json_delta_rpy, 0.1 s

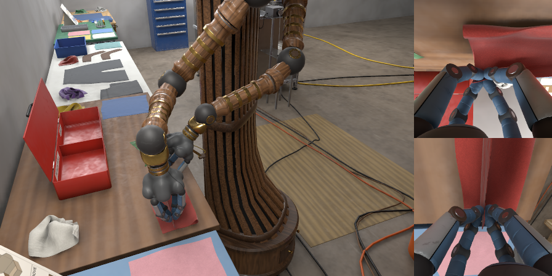R -4 -741 901, 7 7 -99, 99 8 7, 2, tips 0 -11 181, 13 2 183, 2 11 181, -12 -3 182. L -163 -585 908, -47 -53 -71, 86 -9 -50, 6, tips 0 14 176, 11 1 174, -1 -12 174, -11 0 174. Base. Camera 443 -1317 1599, -41 76 -51, 89 45 -3

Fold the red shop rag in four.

{"right": {"position": {"x": -2.3, "y": -2.3, "z": -3.4}, "rotation": {"roll": 0.2, "pitch": -0.1, "yaw": 0.0}, "grip": 0.00}, "left": {"position": {"x": -2.5, "y": -2.6, "z": -2.7}, "rotation": {"roll": 0.3, "pitch": -0.2, "yaw": 0.0}, "grip": 0.00}}
